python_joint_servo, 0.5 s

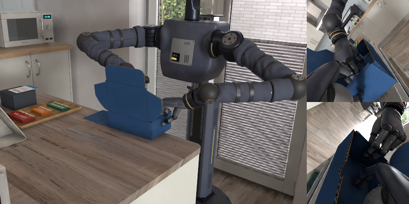R joints 87 28 -105 112 61 -38 12, 453 41 888, 22 1 -98, 15 99 4, 51, tips 12 12 124, 23 78 125, 7 77 125, -10 40 60, -21 40 54. L joints 42 67 -56 119 110 -39 -63, 438 148 919, 27 -34 -90, -4 93 -36, 3, tips 14 -41 121, 22 -60 124, 6 -60 125, -11 -43 56, -22 -42 51. Torso joints 677. Base. Camera 1328 833 1379, -73 -60 -32, -64 77 2
right.servo_j([1.521, 0.494, -1.840, 1.958, 1.066, -0.657, 0.203])
right.gripper.move(0.051)
right.move_thumb(0.012, 0.012, 0.124)
right.move_index(0.023, 0.078, 0.125)
right.move_middle(0.007, 0.077, 0.125)
right.move_ring(-0.010, 0.040, 0.060)
right.move_little(-0.021, 0.040, 0.054)
left.servo_j([0.728, 1.177, -0.977, 2.074, 1.912, -0.674, -1.106])
left.gripper.move(0.003)
left.move_thumb(0.014, -0.041, 0.121)
left.move_index(0.022, -0.060, 0.124)
left.move_middle(0.006, -0.060, 0.125)
left.move_ring(-0.011, -0.043, 0.056)
left.move_little(-0.022, -0.042, 0.051)
torso.move(0.677)
base.move(0.000, 0.000, 0.000)

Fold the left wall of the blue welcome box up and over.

right.servo_j([1.506, 0.506, -1.843, 1.952, 1.064, -0.637, 0.194])
right.gripper.move(0.048)
right.move_thumb(0.015, 0.016, 0.124)
right.move_index(0.024, 0.079, 0.125)
right.move_middle(0.007, 0.078, 0.125)
right.move_ring(-0.010, 0.041, 0.063)
right.move_little(-0.021, 0.040, 0.057)
left.servo_j([0.721, 1.169, -0.972, 2.069, 1.920, -0.668, -1.126])
left.gripper.move(0.000)
left.move_thumb(0.017, -0.066, 0.108)
left.move_index(0.021, -0.049, 0.119)
left.move_middle(0.005, -0.045, 0.116)
left.move_ring(-0.011, -0.043, 0.055)
left.move_little(-0.021, -0.041, 0.052)
